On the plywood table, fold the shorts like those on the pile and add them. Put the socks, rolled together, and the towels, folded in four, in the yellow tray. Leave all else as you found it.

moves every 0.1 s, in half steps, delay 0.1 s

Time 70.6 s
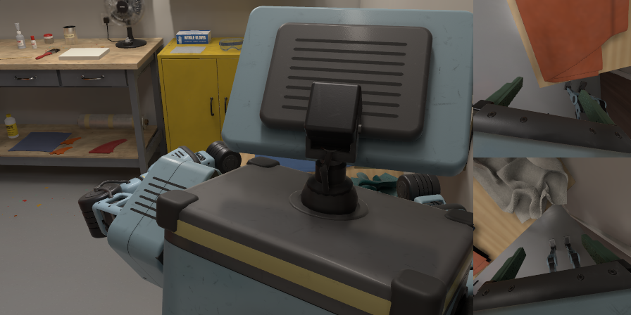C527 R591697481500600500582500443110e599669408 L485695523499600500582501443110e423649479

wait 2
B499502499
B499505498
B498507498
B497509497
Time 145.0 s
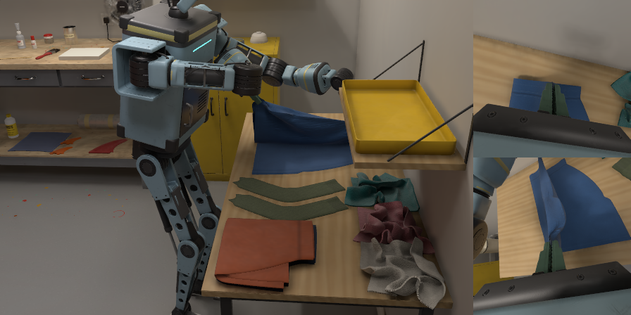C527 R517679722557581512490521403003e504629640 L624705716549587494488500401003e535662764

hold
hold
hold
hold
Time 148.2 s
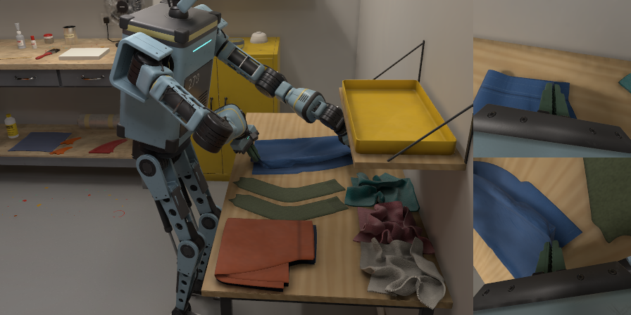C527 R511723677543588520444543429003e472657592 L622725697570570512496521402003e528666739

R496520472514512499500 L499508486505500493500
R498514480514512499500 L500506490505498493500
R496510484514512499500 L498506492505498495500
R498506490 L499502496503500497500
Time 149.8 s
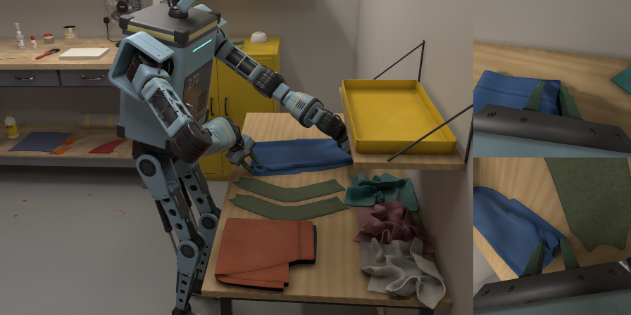C527 R509725669548584526439553442032e460657583 L620724692574565516498525403032e526664733

R494476493e499480488 L491476498
R497476495500498500505 L487476499500502502505
R503472495496488501500 L486472501503508505500
R506468499492476500505 L480470504506514509505
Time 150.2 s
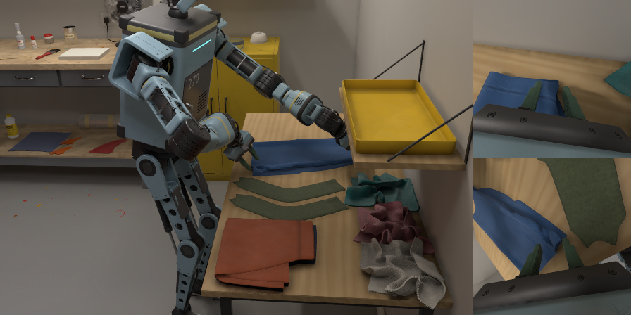C527 R508719667547584527440553441041e460652581 L618719692574566515496526403041e527667740

R514464499491470498500 L475466506507518511500
R516466498492470500504 L473466508507520511504
R516470498490470500500e528446498 L475470508507520511500
R514478499490472500500e527450502 L479478507506518509500e510498537
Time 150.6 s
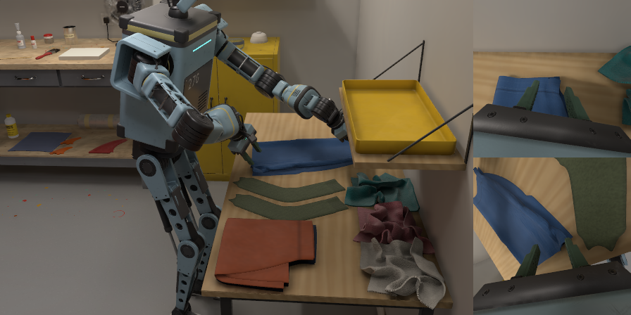C527 R511712667542586531454549426050e465642580 L613712693570571508481530406050e529670751

R508488500494484499500 L488488503503510505500
hold
hold
L502500500500500500500
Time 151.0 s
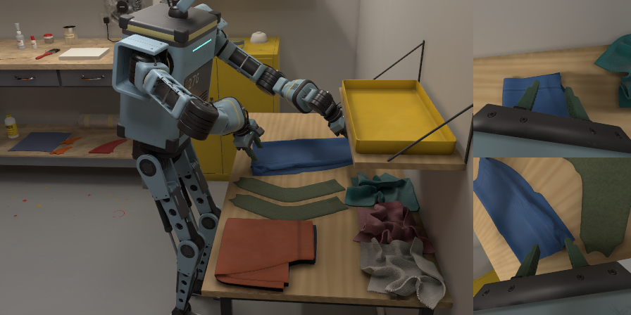C527 R512710667539587531462546420050e467638580 L610710694568573506474531409050e529669753

hold
L500500500
hold
R504498499498492500504 L494500501503506503505
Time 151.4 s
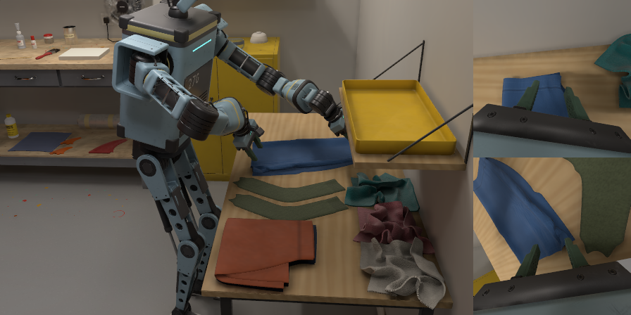C527 R512710667539587531462546420050e467638580 L611709693568573505474531409050e529669753

R508496500494478499500 L489498507506516509500
R513494501489470498506 L483494514509522512508
R515492501490468500500 L476494520507524513500
R518490500490466500504e530452514 L472492521507524515505
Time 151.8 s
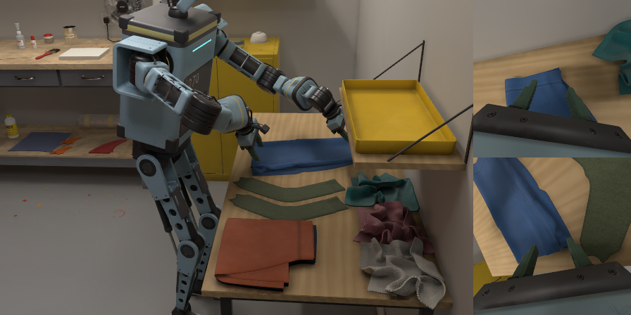C527 R514708667533588533479541411057e471632581 L607708696562578500459533415058e530669760

R521490501489466498500e533452517 L468492524509524514500
R525492501489466498504e532456522 L466490524509524514504
R527490502490466500500e528460524 L463490527509524514500
R529488502489468498504e529460526 L462490529507524513504
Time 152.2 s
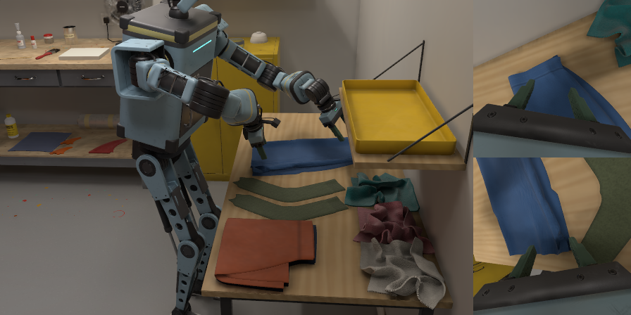C527 R520706667525591534503534406065e477622585 L599706701553584495441533427067e531669769

R527490502487468499500e527466529 L460494530507526513500
R527492502488466501503e527474527 L460496530509524514505
R531490503489466498500e525476527 L463490527509524514500
R529496502489466498504 L463498527509524514504
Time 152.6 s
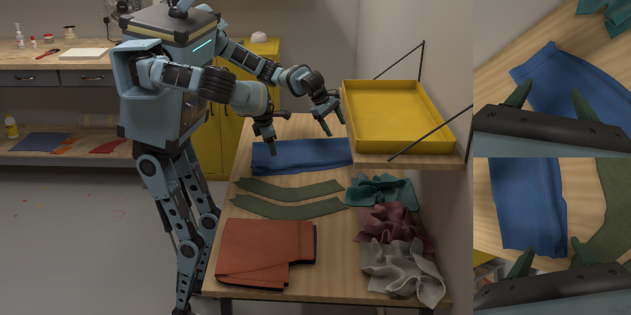C527 R526704668518593531527526407072e483616591 L590705708543590491425530442076e531667779

R531494501489466498500 L467496526507524515500
R529494502489466498504 L465500524507524515500
R527498502487468499500 L465502524509522512500
R530500504487468499500 L465502524509522512500
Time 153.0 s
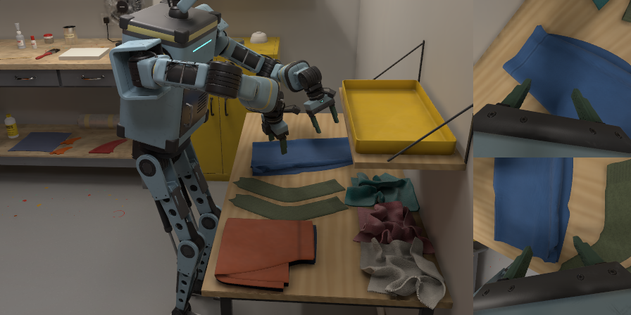C527 R532703668511596527549518415080e487615597 L583705713532594490413526458080e530666785

R530502504489466498500 L465504524507522513500
R530504505489466498500 L465506524507522513500
R532504507489466498500 L463506527509522512500
R534506507490466500500e524506542 L463506525507522513500
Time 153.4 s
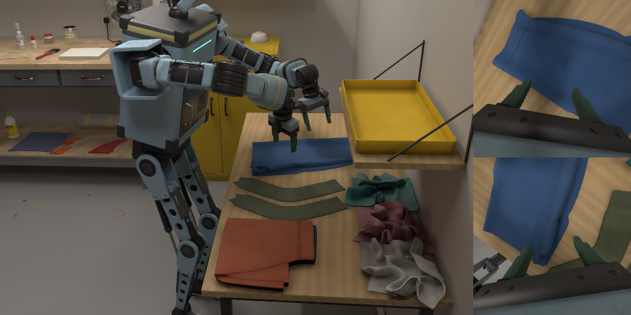C527 R539704669506597522570512429080e492617603 L575706718522597491405519475080e529665791

R537508508487466499500e524506544 L465508524507520513500
R537508510487466499500e524510544 L466508524507520513500
R533512511489468498500e522516542 L466508522509522512500
R535506508489468498500 L471504519509522510500
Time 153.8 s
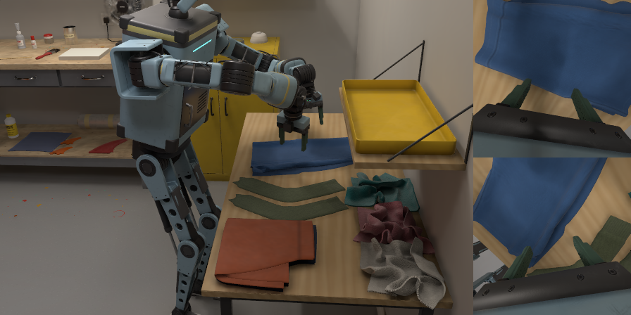C527 R547706671501599514585506448080e497619613 L567707724512599494401511491080e528664795

R532506507489466498500 L475504516507522511500
R528510508489466498500 L477508516507522513500
R526508506489466498500 L482504512509522512500
R522506505487466499500 L489500507507516511500
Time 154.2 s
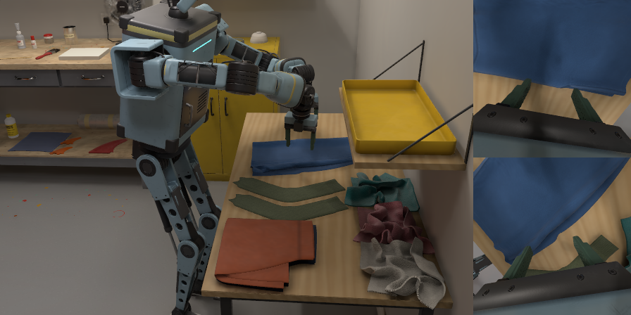C527 R553707673500600507596502471080e500623621 L562708727502600499400503508080e528662796

R517506504487468499500 L495500503
R511504502491476498500
R504502501496488499500
hold
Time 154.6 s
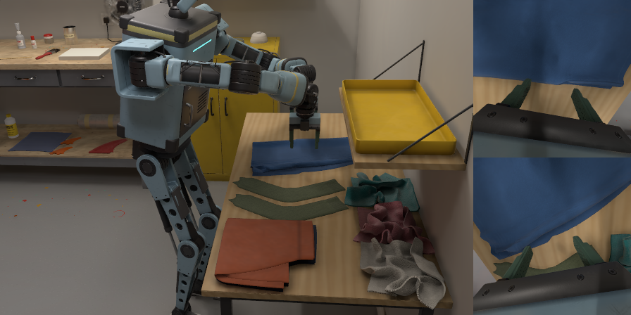C527 R555708674500600500599500489080e502624627 L562708727500600500401500511080e529662796

hold
hold
R502514500500496500500 L498516500
R505528503500492500500e503514512 L496530499500496500500
R505542505500490500500e502524518 L492542500500494500500
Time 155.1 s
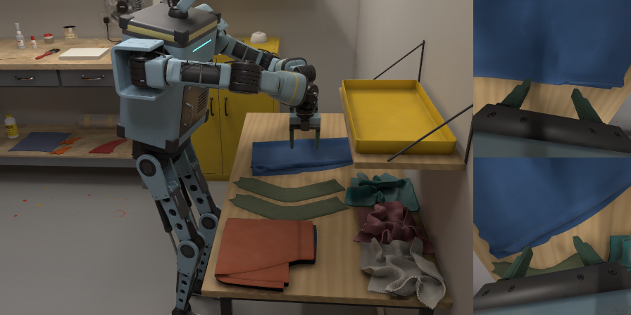C527 R556710674500600500600500491080e502626628 L561710727500600500401500510080e528663796

R507546505500490500500e501532520 L492546502500494500500
R508548506500488500500e499536521 L492548502500494500500
R507550505500488500500e499538521 L492550502500494500500
R505544503500490498500e498532519 L494544499500494500500
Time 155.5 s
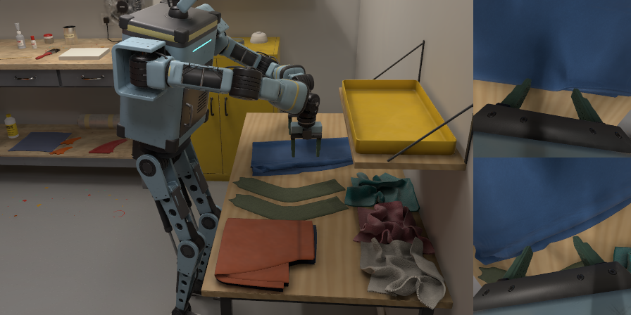C527 R557720675499600500600501499080e502634633 L559720727499600500400499506080e525667796

R504536501500492498500e495526515 L498534498500494498500
R502530502500494500500e497522515 L498528500
R498526502 L498526500
R500520500 L500520500
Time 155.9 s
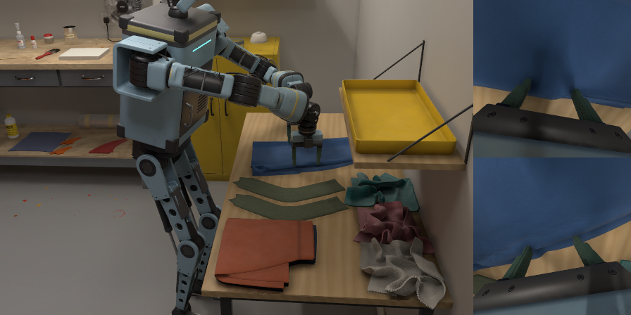C527 R558728675500600500600500505080e502638636 L559728728500600500400500503080e523670795

R500518500 L500516500
R498516500 L500512500
R500510502 L500510500
R500508502
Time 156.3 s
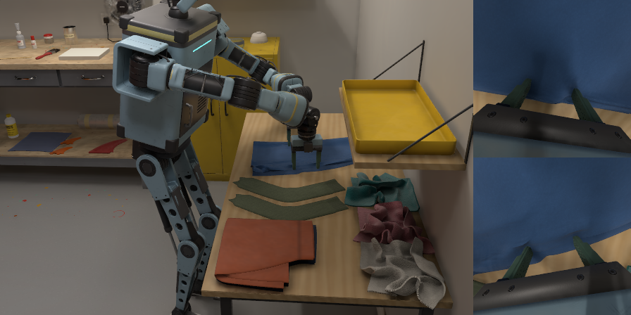C527 R558731675500600500600500504080e501641637 L559730727501600500400501502080e523670795

hold
hold
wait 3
R500506500502500500490 L498508502500500502490
hold
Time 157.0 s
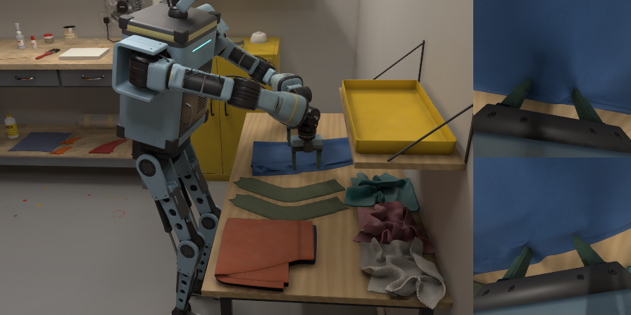C527 R558731675500600500600500505080e501641637 L559730727501600500400501502080e523670795

R500506500500500498500
hold
R502506502500500500490 L498506502500500502490
hold
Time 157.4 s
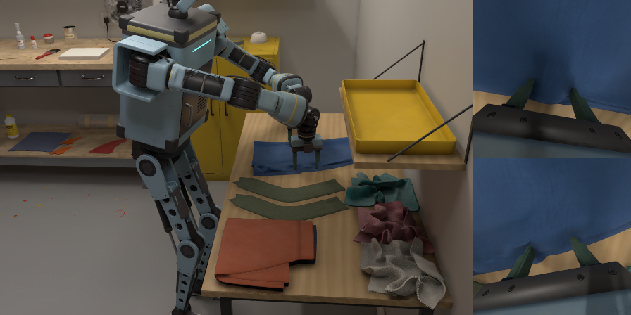C527 R558731675500600500600500505065e501641637 L559731727501600500400501502065e523670795

hold
hold
R500506500500500498490 L500508500500500502490
hold
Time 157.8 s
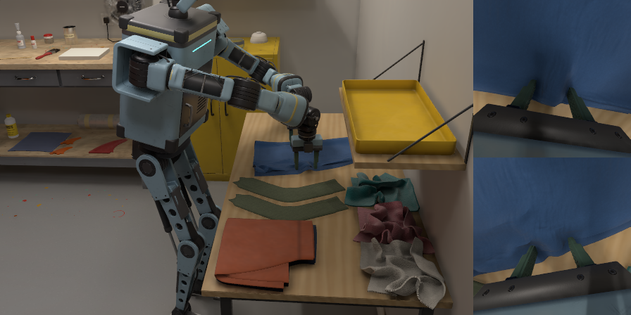C527 R558731675500600501600500505055e501641637 L559730727501600500400501502055e523670795

hold
hold
R502508500500500500490 L498506502500500502490
hold
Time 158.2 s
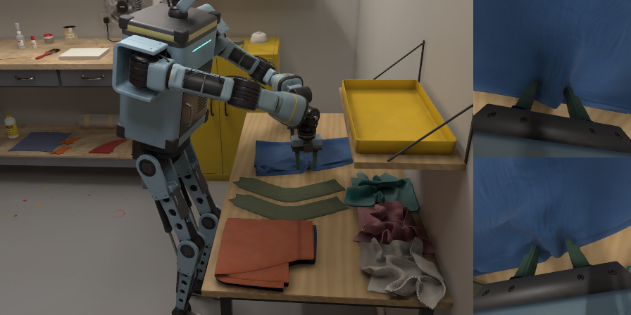C527 R558731675500600500600500505046e501641637 L559730727501600500400501502046e523670795

hold
hold
R500506500500500500490 L498508502500500502490
hold
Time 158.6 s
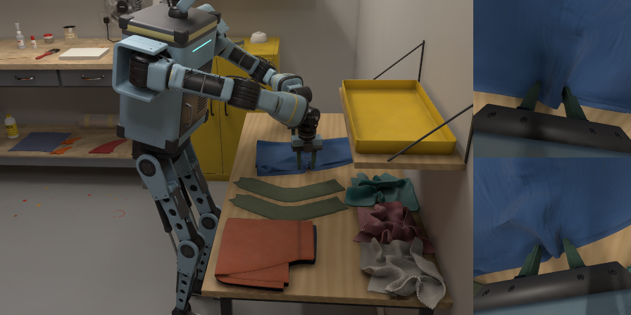C527 R558731675500600501600500505037e501641637 L559730727501600500400501502037e523670795

hold
hold
R500508498500500498490 L498508502500500502490
hold
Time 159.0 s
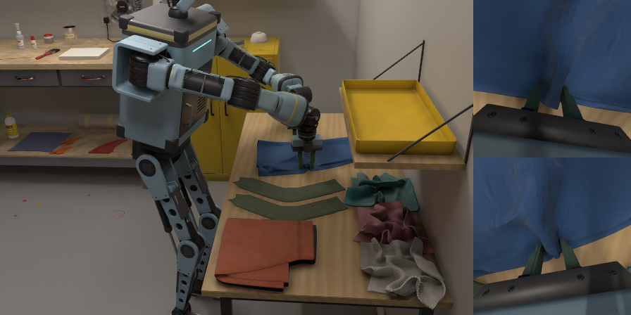C527 R558731676500600501600500505028e501641636 L559730727501600500400501502028e523670795

hold
hold
R502508500498500500490 L498508502500500502490
R502508498498500500490 L498508502500500502490
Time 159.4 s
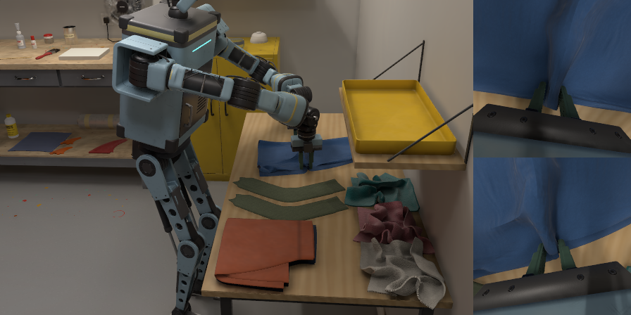C527 R558731675500600501600500505019e501641637 L559730727501600500400501502020e523670795

R500508500500502500492 L498508502500500502491
R500508500500502500492 L498508502500500502491
R500508500500500500492 L498508502500500502492
R502508500500500500494 L498508502500500502494
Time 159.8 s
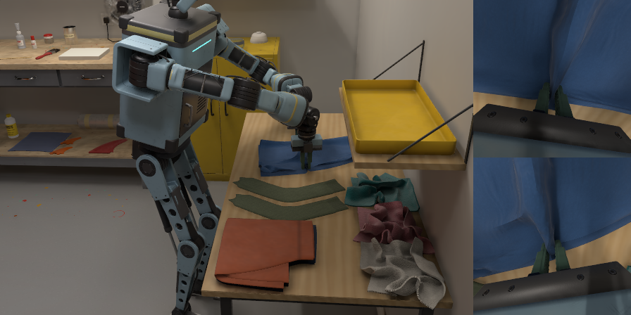C527 R558731675500600500600500504012e501641637 L559730727501600500400501502011e523670795

R502508500500500500494 L500508502500500502494
R502508500500500500494 L500508502
hold
hold
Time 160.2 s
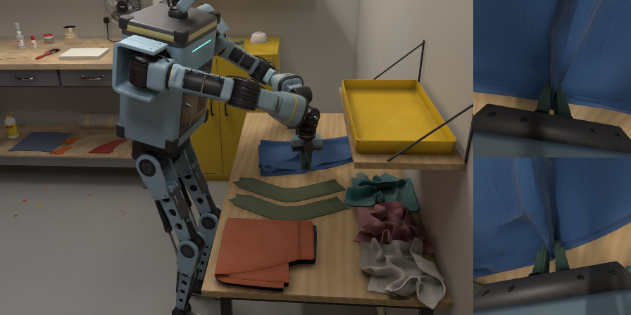C527 R558731676500600501600500505011e501641637 L559730727500600500400500503008e523670795

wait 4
R500500498 L500500502
R500490498498502500500 L498492502500502500500
R500480498500504500500 L501482504
R500468500500504500500 L501472504
R500464498500504500500 L498466502e510482506
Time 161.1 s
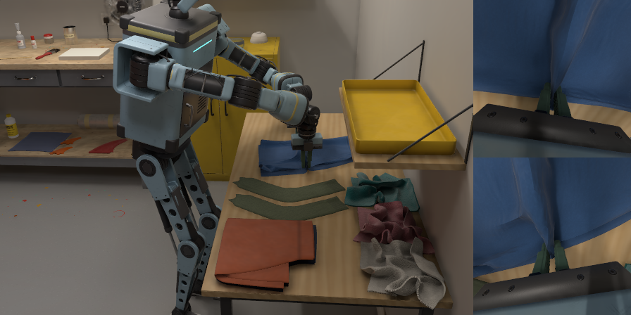C527 R558728675500600500600500503010e502637634 L559728728500600500400500503008e524669796

R498464498500504500500 L498464500500502500500
R496460499499504496500e502460483 L500460500500502498500
R496454499499504494500 L500454500501504494500
R494448499500504492500 L502448500500504492500
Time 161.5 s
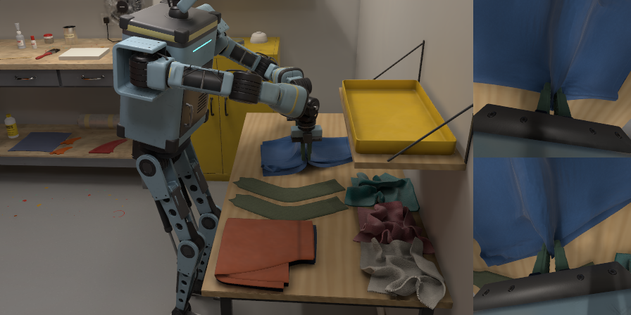C527 R558719675503600500600497500010e502629630 L559719728502600500400502505008e526665797

R489448498500504492500 L500448500500502492500
R491456498500506492500 L500454500500502492500
R494466499500506492500 L502466500498504492500
R496484501 L500484500499502494500
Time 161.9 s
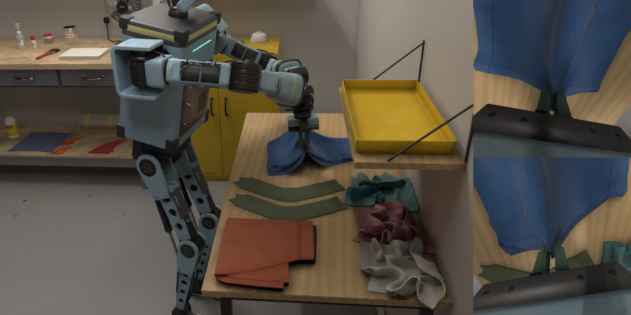C527 R556708675509600499600491496010e501621625 L559708727509600499401509507008e527662799

R500494500
hold
hold
hold
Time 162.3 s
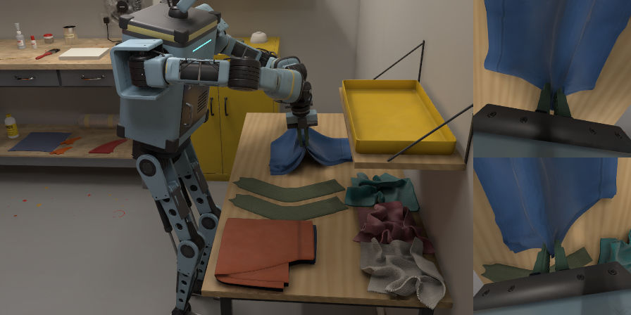C527 R556707675510599499599490496010e501620624 L559707727511599499401511508008e527662799

L500500500
hold
R500502500
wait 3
R498484500499504494500e499476496 L502484500501504494500
R496468501499508488500e496460491 L504468499500506490500
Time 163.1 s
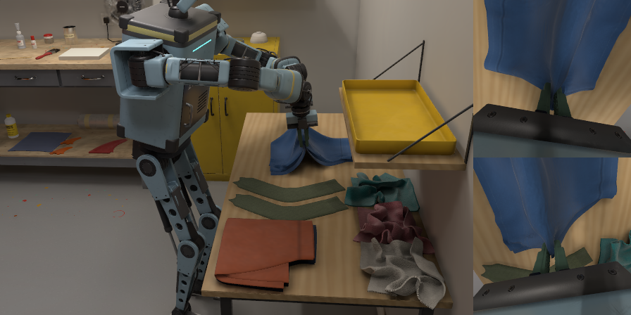C527 R556706675512599499599488495010e501619624 L559706727512599499401512509008e527662799

R494450499499510486500e493452485 L504450501499506486500
R494442499499508486500e490450484 L504442501499506486500
R490438500499508488500e489448486 L504438499499508486500
R492432500499510488500 L505434497497508486500
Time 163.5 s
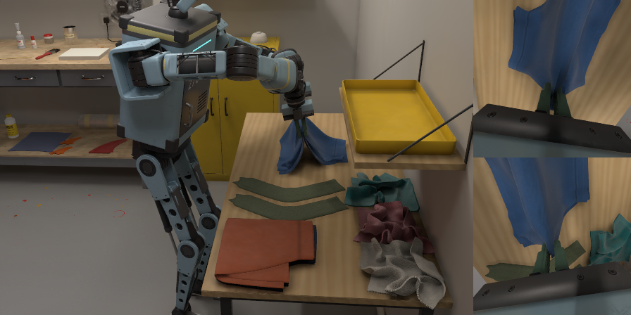C527 R554694675522597497597478488010e499608621 L560694727522597497404523513008e529657801

R492432500499510486500 L504434499499506486500
R490438500499508486500 L504438499499506486500
R492438500497508486500 L506438499499506486500
R492440500497506486500e485450499 L505440497497506486500
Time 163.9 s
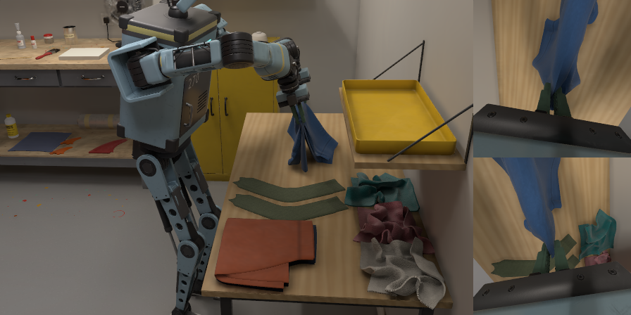C527 R552680675532595494593467482010e496597619 L561680727532594494407533518008e531652802

R490438500496506484500 L505438497496506484500e514460509
R490436500496506484500 L506436499496506484500e513452511
R490434500496506484500 L506434499496506484500e510460508
R490442500497506486500 L505440497496506484500
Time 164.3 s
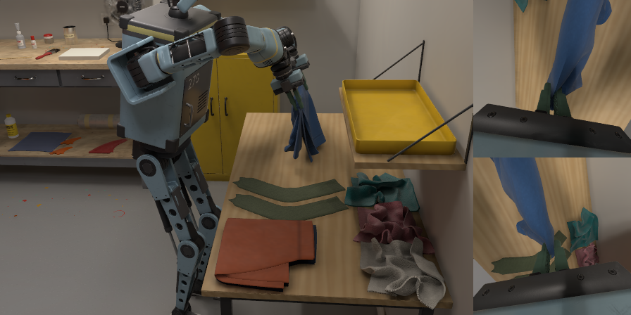C527 R550666675543590490588456479010e492586619 L562666726542590490412544521008e534644803

R492448500496506484500 L505446497496506484500
R494450499496506484500 L506450499496506484500
R496460499496506484500 L506462499496504484500
R496472501497504486500 L504472499496504484500
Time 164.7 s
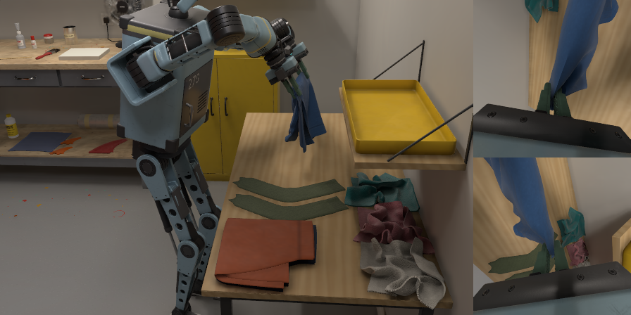C527 R549656675552584486581446477010e488580619 L564656726552584485419554523008e535640804

R498486500498502490500 L502484500
hold
hold
hold
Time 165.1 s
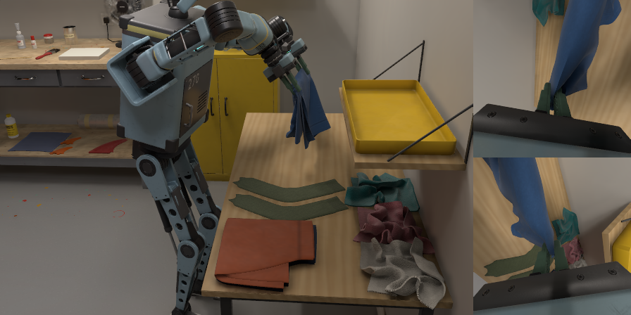C527 R549654675556582484578442477010e488578619 L564654725555582484421557523008e534640804

L500500500
hold
hold
hold
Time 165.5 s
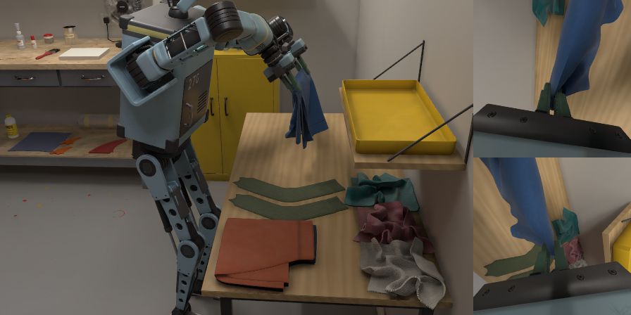C527 R549654675555582484578442477010e488578619 L564654725555582484421557523008e535640804

hold
hold
hold
hold
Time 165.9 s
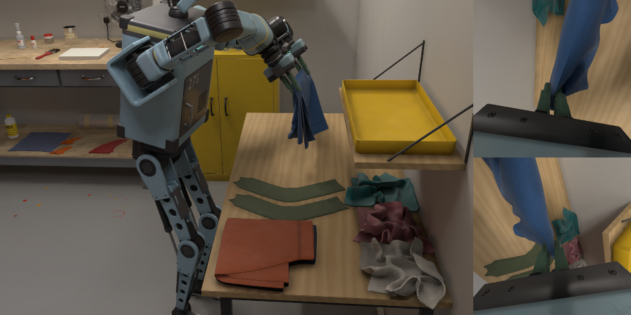C527 R549654675555582485578442477010e488578619 L564654725555582484421557523008e535640804

hold
hold
hold
hold
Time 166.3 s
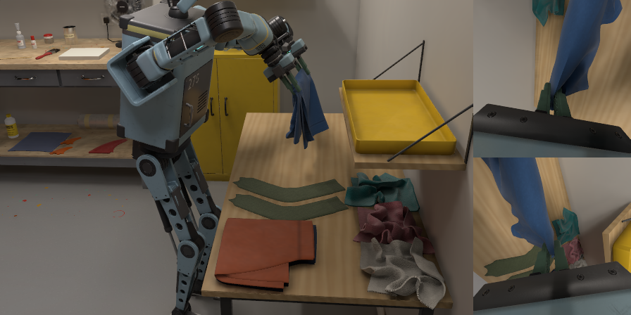C527 R549654675555582485578442477010e488578619 L564654725555582484421557523008e535640804

hold
hold
hold
hold
